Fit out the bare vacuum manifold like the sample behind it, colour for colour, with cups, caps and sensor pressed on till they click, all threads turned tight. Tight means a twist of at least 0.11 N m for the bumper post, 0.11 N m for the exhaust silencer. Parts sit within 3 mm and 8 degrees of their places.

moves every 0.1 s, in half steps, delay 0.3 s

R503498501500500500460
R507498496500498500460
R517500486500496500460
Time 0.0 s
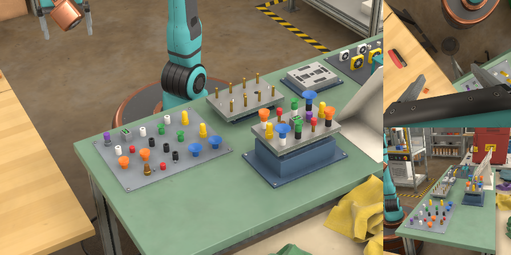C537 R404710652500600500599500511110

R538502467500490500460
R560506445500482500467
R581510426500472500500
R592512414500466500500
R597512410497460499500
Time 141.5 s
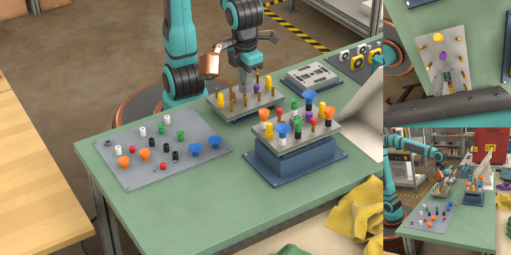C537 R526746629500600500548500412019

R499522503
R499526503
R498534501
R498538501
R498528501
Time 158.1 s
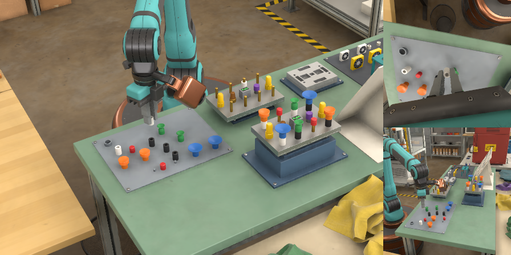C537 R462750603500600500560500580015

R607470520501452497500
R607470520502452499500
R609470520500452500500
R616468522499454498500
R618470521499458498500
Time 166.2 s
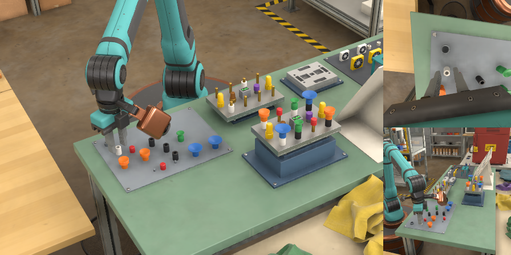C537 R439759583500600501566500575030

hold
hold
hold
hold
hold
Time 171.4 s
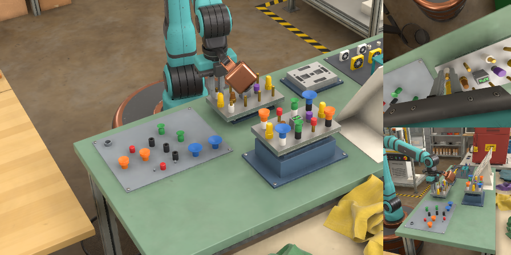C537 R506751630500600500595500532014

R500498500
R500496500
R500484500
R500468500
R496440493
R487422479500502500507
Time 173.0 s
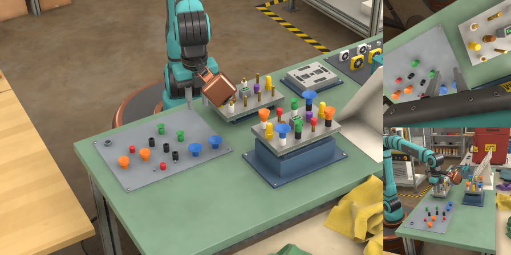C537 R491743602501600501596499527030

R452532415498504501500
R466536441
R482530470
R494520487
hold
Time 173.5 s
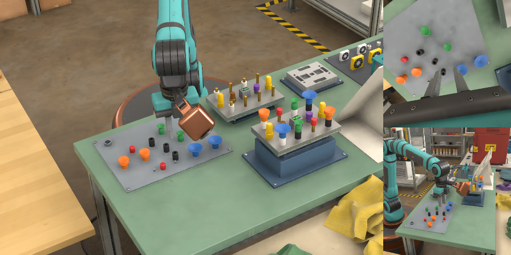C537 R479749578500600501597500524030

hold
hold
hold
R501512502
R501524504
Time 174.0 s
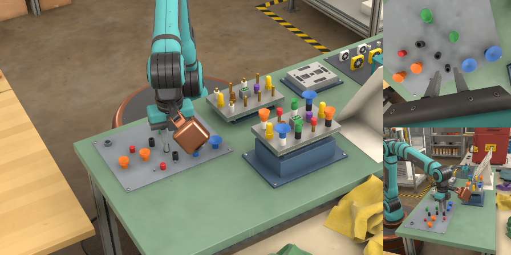C537 R476753574500600500597500523030

R501534504
R501534504
R501524502
hold
hold
R501498502500500500479
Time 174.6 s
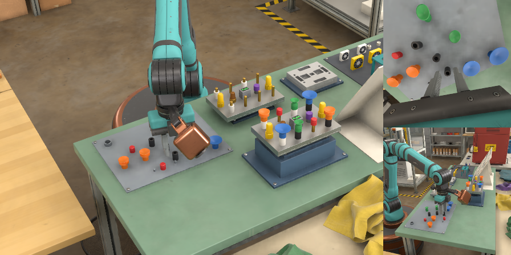C537 R477758574500600500597500523030

hold
hold
hold
hold
R501498502500500500494
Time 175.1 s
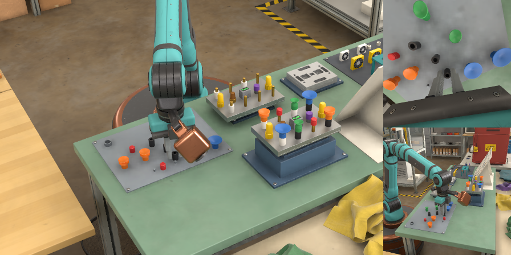C537 R477760574500600500597500523015

R501498502500500500504
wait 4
R501484504
R504470507
R521450519500504500500
R543440535500510500500
R570444555500518500500
R590456570500526500500
R599468580500534500500
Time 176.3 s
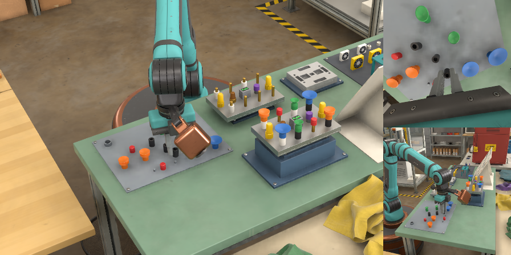C537 R477757575500600500597500522015

R603472580500538500500
R603474580500540500500
R603474580499542498500
R602474581499544498500
R602474583501544497500
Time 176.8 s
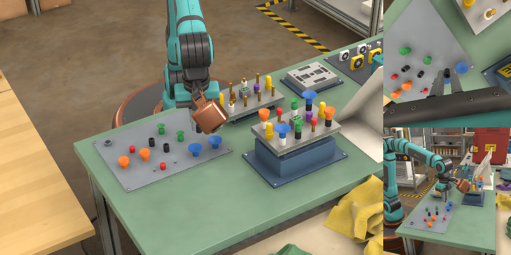C537 R495748589499600500600501503015

R602474581502544499500
R602474581502544499500
R602474581500542500500
R602474583500540500500
R600476581500534500500
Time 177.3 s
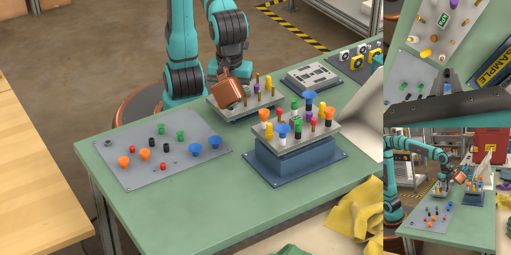C537 R517743606500600500596500471015

R596480576501530497500
R576494562501522497500
R555510546
R531518526
R514518512
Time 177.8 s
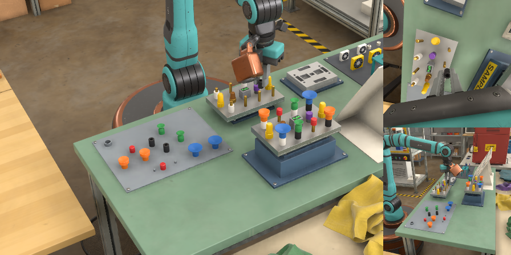C537 R539738623499600499584500445015

hold
hold
hold
hold
R497502503
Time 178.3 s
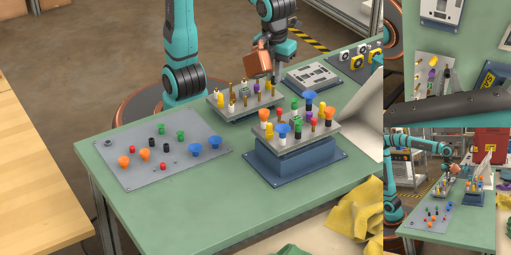C537 R546741629500600500580500441015

R495508504
R497516503500502500500
R496522501
R498528501
R499534503
R499536503
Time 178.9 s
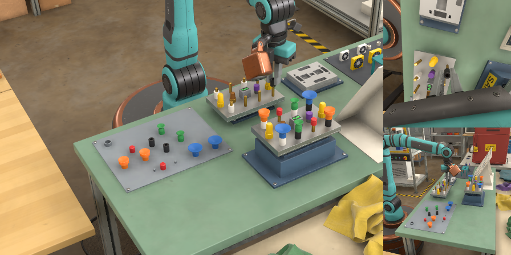C537 R546743629500600500580500440015

R499534503
R498524501
hold
hold
hold
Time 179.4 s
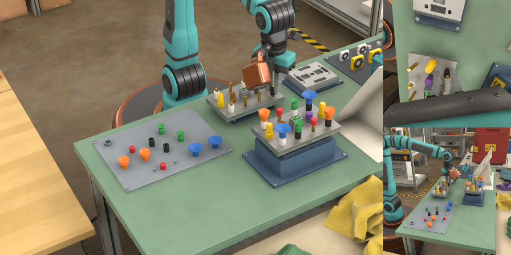C537 R546750629500600500580500440015

R497498503500500500510
R499498503500500500508
hold
R499498503
R498496501
R498486501
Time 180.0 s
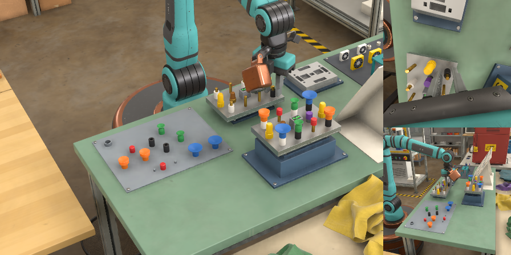C537 R546751629500600500580500440025

R498470501
R491442499
R480424492500498500507
R452434474500488500500
R423462456500478500500
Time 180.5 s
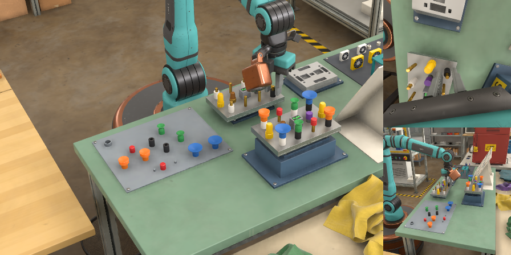C537 R546750629500600500580500440023

R399490442500470500500
R390504439500464500500
R389510437498460501500
R392512438498458501500
R394512439498456501500
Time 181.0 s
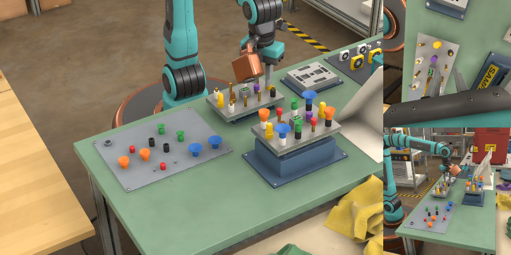C537 R535739622500600501586500449030

R398512443498456501500
R399512442498456501500
R400514444498456501500
R398514443500456500500
R395514441500456500500
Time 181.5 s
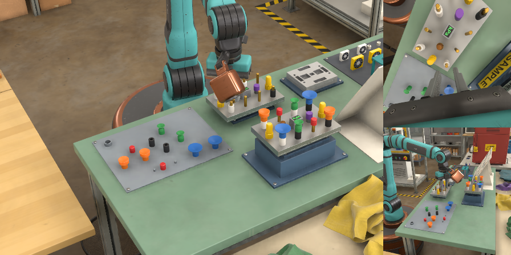C537 R513742609500600500597500477030

R392512438500458500500
R392512438499460503500
R394514437499464503500
R399520442498468501500
R420526454498478501500
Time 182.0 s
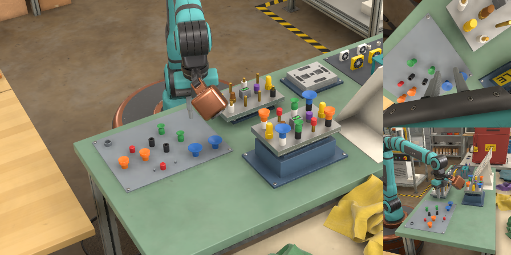C537 R491745596501600501599499510030

R447532471500486500500
R472528486
R488520495
hold
hold
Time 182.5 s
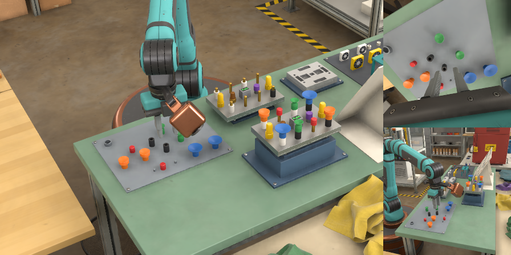C537 R472751584501600500595499531030

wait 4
R503498501
hold
hold
hold
R503510501
R505522503
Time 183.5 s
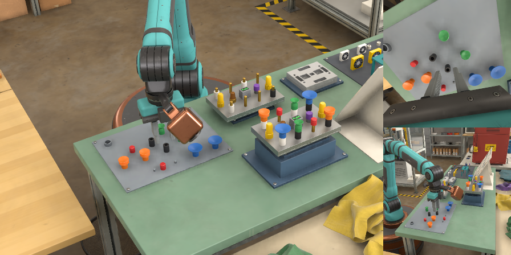C537 R470753583500600500595500532030

R505534503
R503534503
R501524502
hold
hold
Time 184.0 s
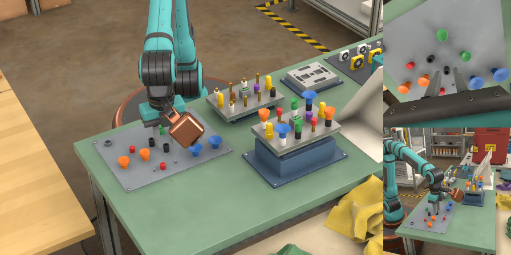C537 R471758583500600501595500532030

R501498502498500501479
R501496502
hold
hold
hold
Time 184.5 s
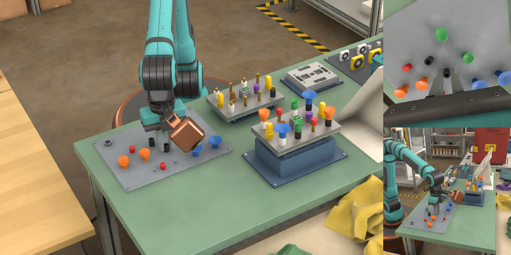C537 R471760583500600500595500532014

hold
R501484502
R503468503
R513440513
R525422526
R549424549500496500500
R573442569500494500500
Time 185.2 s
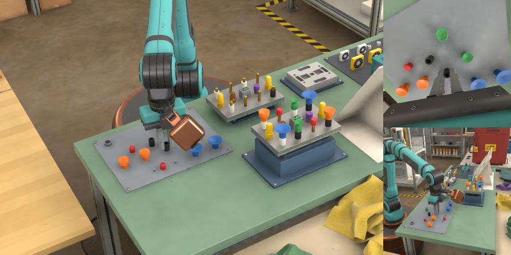C537 R471758583500600500595500532014

R588458585502490499500
R594466590502490499500
R595468591502488499500
R595470593500488500500
R595470593499488498500
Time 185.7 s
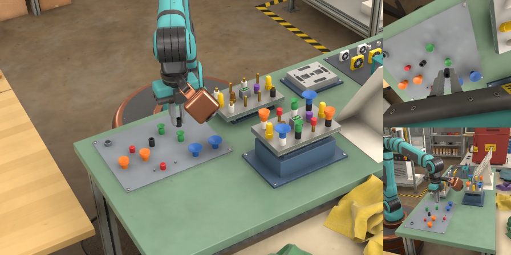C537 R482745593500600500594501535014

R595470593499488498500
R597470593501486497500
R597470593502486499500
R595468593502488499500
R595468591502488499500
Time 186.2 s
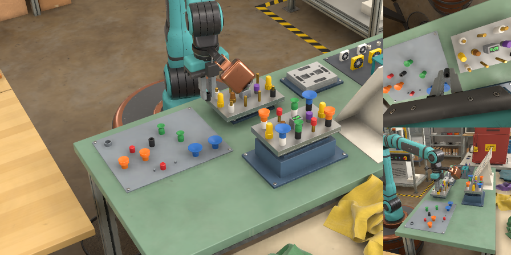C537 R502739613499600499590501543014

R595470591501490497500
R595474591499490498500
R589492587499492498500
R578514578499492498500
R553538552
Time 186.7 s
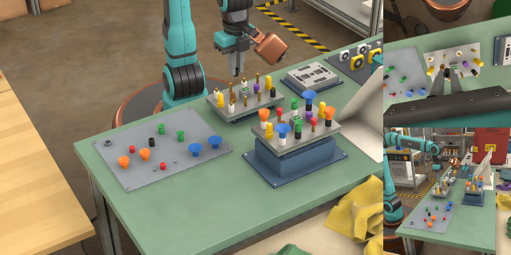C537 R522733632499600500586501551014

R528550527
R509544510502500499500
R501528504
R499512503
hold
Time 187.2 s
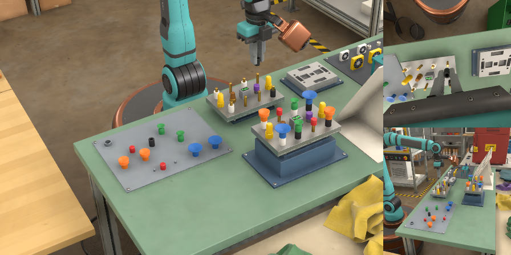C537 R537736646500600499583501555014

hold
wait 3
R496498501
hold
hold
hold
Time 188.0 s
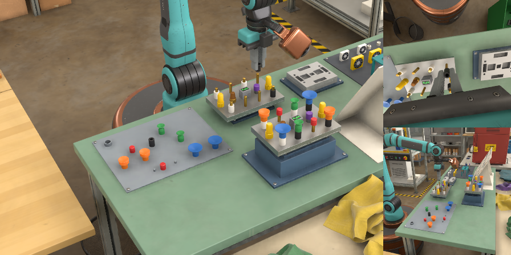C537 R537740646500600500583500555014

R498504501
R498510501
R498518501
R498524501
R499530503
R499534503
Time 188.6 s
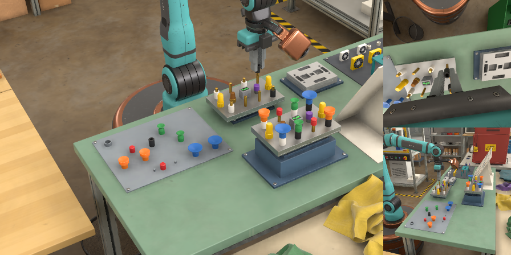C537 R536742646500600500584500555014

R499536503
R499536503
R499526503
hold
hold
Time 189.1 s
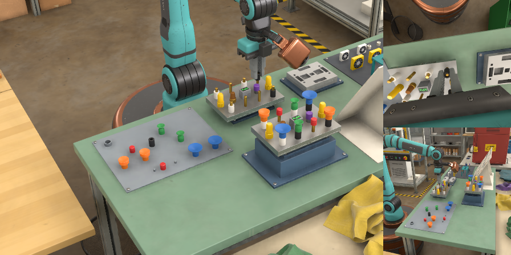C537 R536749646500600500583500555014

hold
R498498501500500500510
R498498501500500500509
hold
R499498503
R499496503
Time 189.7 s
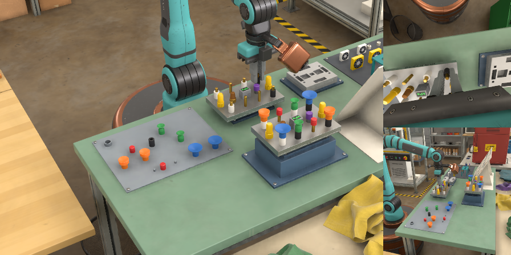C537 R536751646500600500583500555022

R499484503
R498468501
R490440495500502500500
R476420485500506500507
R447432465500518500500
R419460444500534500500
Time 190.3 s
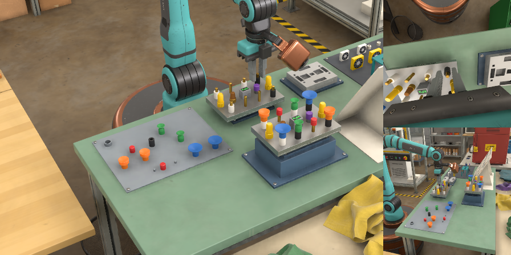C537 R536748646500600500584500555023

R399488427500548500500
R391502422500558500500
R390506420500564500500
R389506422498568501500
R389506422499572503500
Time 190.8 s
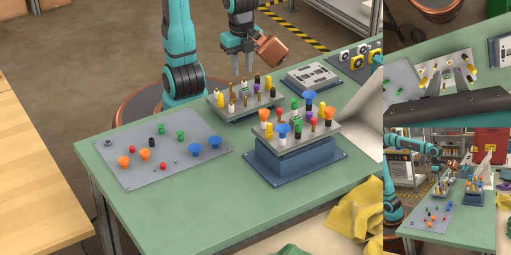C537 R523739636500600500593500537030

R388508420499574503500
R388508420499574503500
R388508420499574503500
R388506420499572503500
R388508420501570502500
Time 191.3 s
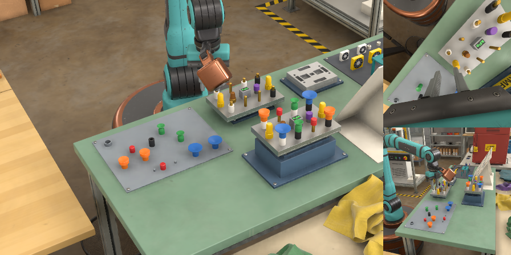C537 R499740619501600500599499486030

R388508420501566502500
R391510422501562502500
R396520424499552503500
R405534432499542503500
R432548452499526503500
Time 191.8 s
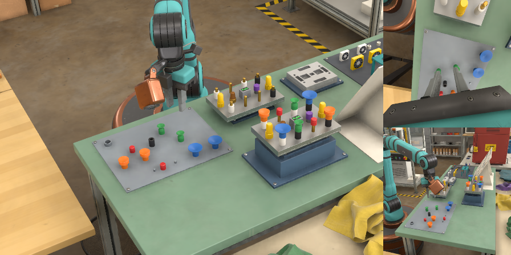C537 R476742601501600501579499439030

R462554474
R487546492
R497530499
hold
hold
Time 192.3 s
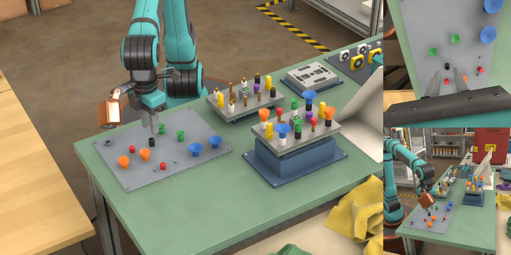C537 R461750590501600500562500422030

hold
R501498502
hold
hold
hold
hold
R503498503
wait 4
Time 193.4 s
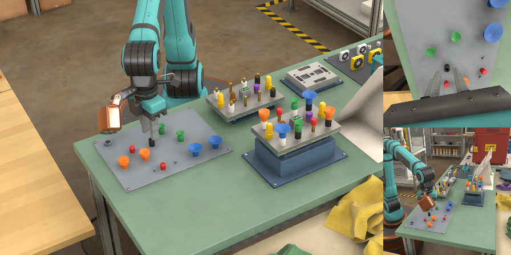C537 R461754590500600500562500422030

R501510504
R501522504
R501532504
R501534502
R501524502
hold
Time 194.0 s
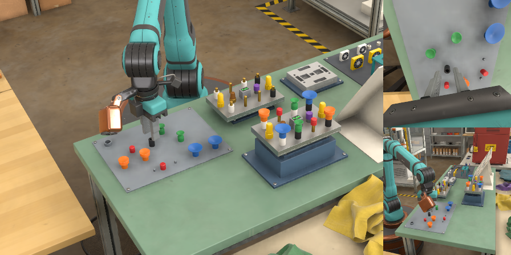C537 R461755590500600500562500422030

hold
R501498502500502500479
hold
hold
hold
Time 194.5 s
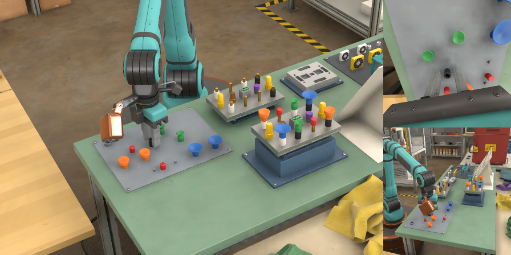C537 R461760590500600500562500422030

hold
R501496502500500500495
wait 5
R503484503
R511470507
R535452516500496500500
R564444528500492500500
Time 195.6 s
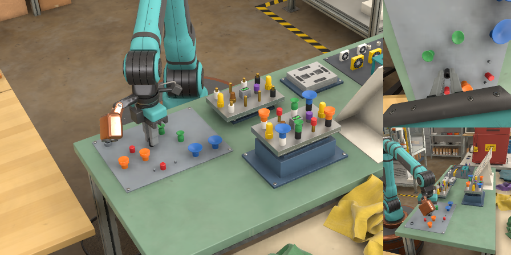C537 R461760590500600500562500421014

R594446539500486500500
R612454548500484500500
R622460553500480500500
R625462554499478498500
R625464554499478498500
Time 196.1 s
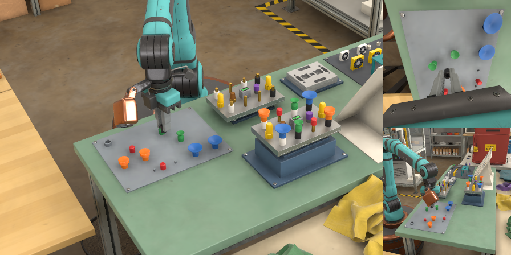C537 R472751595500600500566500425014

R625464554499478498500
R624464553502478499500
R624464553502478499500
R622464553501480497500
R617470551499482498500
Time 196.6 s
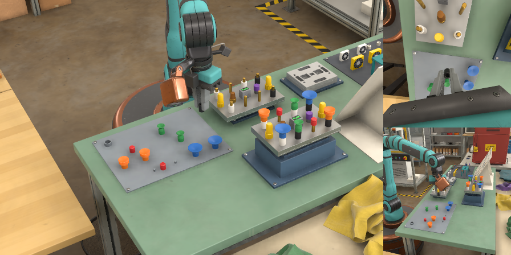C537 R498743606499600500577500436014

R598484542499486498500
R574504533
R542516520
R518516511
R506508504
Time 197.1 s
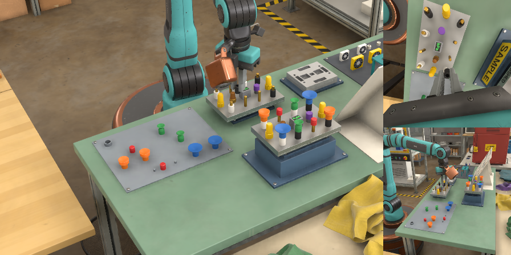C537 R522738616499600499585500447014

hold
hold
hold
hold
hold
R496498501
